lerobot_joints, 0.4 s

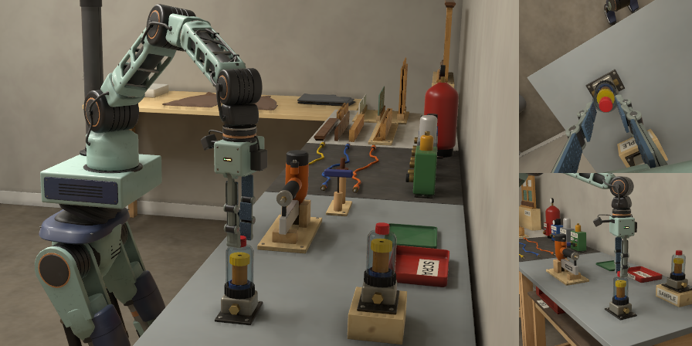R joints 36 48 -15 64 12 70 -38, 486 -432 166, 1 0 -100, 21 98 0, 40. Torso joints 400. Camera 877 -1858 636, -23 94 -23, 97 24 1
{"j1.pos": 35.9, "j2.pos": 47.5, "j3.pos": -14.7, "j4.pos": 63.6, "j5.pos": 12.0, "j6.pos": 69.8, "j7.pos": -38.1, "grip.pos": 29, "t1.pos": 399.9}

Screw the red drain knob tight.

{"j1.pos": 41.6, "j2.pos": 47.0, "j3.pos": -3.8, "j4.pos": 63.4, "j5.pos": 3.2, "j6.pos": 69.5, "j7.pos": -84.6, "grip.pos": 29, "t1.pos": 399.9}
